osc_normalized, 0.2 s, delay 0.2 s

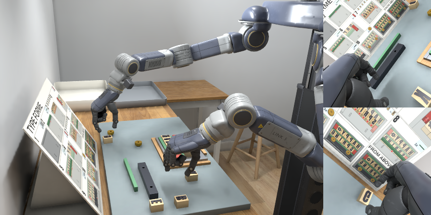R 687 -124 81, -14 -1 -99, 98 11 -14, 24, tips 15 20 125, 15 74 126, 7 43 74, -10 40 66, -21 39 59. L 525 211 86, 12 -6 -99, -90 42 -14, 24, tips 15 -20 124, 15 -74 126, 7 -44 74, -10 -40 66, -22 -39 59. Base. Camera 756 858 518, -25 -90 -35, -97 26 3

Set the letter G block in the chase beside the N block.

[0.001, 0.004, -0.053, 0.000, 0.000, 0.000, 0.49, 0.000, 0.000, 0.000, 0.000, 0.000, 0.000, 0.000, 0.000, 0.000, 0.000, 0.000, 0.000, 0.000, 0.000, 0.000, 0.000, 0.000, 0.000, 0.000, 0.000, 0.000, 0.50, 0.000, 0.000, 0.000, 0.000, 0.000, 0.000, 0.000, 0.000, 0.000, 0.000, 0.000, 0.000, 0.000, 0.000, 0.000, 0.000, 0.000, 0.000]
